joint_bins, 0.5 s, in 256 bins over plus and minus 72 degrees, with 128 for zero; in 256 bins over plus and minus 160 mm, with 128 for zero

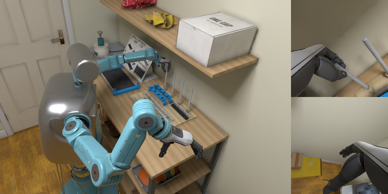R joints 119 64 -44 75 66 -115 9, 438 -515 512, 9 -1 -100, 98 -17 9, 96, tips 15 -12 123, 21 106 124, 4 106 125. L joints 74 57 -53 74 43 -61 38, 656 499 203, 22 10 -97, -90 -38 -24, 6, tips 15 -34 125, 24 -55 126, 7 -55 126. Torso joints 309. Base. Camera 234 -960 1122, 14 77 -62, 99 -15 4

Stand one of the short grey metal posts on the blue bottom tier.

128 128 128 128 128 128 128 255 128 128 128 128 128 128 128 128 128 130 128 129 128 129 126 127 0 129 120 125 127 133 127 128 132 126 128 128 128 128
